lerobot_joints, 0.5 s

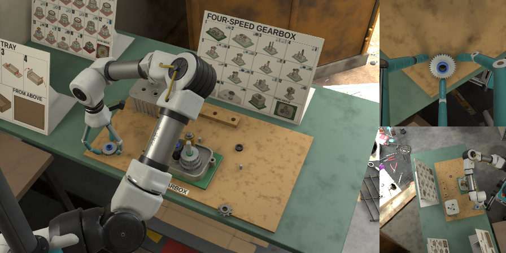R joints -25 138 36 110 -62 65 66, 537 -193 22, 0 -1 -100, -93 36 0, 60, tips 0 -37 199, 31 18 199, -32 18 199. Torso joints 145. Base. Camera -397 -289 1157, 63 -13 -77, -27 -96 -7
{"j1.pos": -25.4, "j2.pos": 137.9, "j3.pos": 36.3, "j4.pos": 109.7, "j5.pos": -62.1, "j6.pos": 65.5, "j7.pos": 65.8, "grip.pos": 35, "thumb_x.pos": 0.0, "thumb_y.pos": -37.1, "thumb_z.pos": 198.9, "index_x.pos": 31.2, "index_y.pos": 18.3, "index_z.pos": 199.0, "middle_x.pos": -31.7, "middle_y.pos": 18.2, "middle_z.pos": 199.3, "t1.pos": 144.7, "forward.pos": 0.0, "left.pos": 0.0, "turn_left.pos": 0.0}

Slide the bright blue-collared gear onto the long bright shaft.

{"j1.pos": -25.5, "j2.pos": 138.0, "j3.pos": 36.3, "j4.pos": 109.7, "j5.pos": -62.2, "j6.pos": 65.3, "j7.pos": 65.9, "grip.pos": 29, "thumb_x.pos": 0.0, "thumb_y.pos": -31.2, "thumb_z.pos": 198.9, "index_x.pos": 27.2, "index_y.pos": 16.3, "index_z.pos": 199.0, "middle_x.pos": -26.1, "middle_y.pos": 15.4, "middle_z.pos": 199.4, "t1.pos": 144.8, "forward.pos": 0.0, "left.pos": 0.0, "turn_left.pos": 0.0}
